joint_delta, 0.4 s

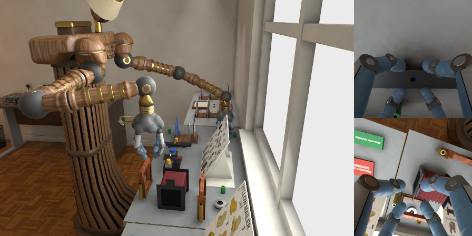R joints 99 85 -85 120 87 -96 -42, 459 -581 320, 0 0 -100, 46 89 0, 44, tips 0 -32 179, 32 0 179, 0 32 179, -32 0 179. L joints 41 74 -105 62 81 -69 -21, 799 374 25, 0 0 -100, -71 70 0, 52, tips 0 37 178, 34 4 177, -3 -35 177, -35 -4 177. Torso joints 400. Base. Camera 728 -1551 835, -14 93 -34, 99 15 -2

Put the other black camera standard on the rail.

R501500500501500500500499t500500500i501500500m500500500r499500500 L530561503635518457498485t500485494i483490492m509519491r519512491 B500500500
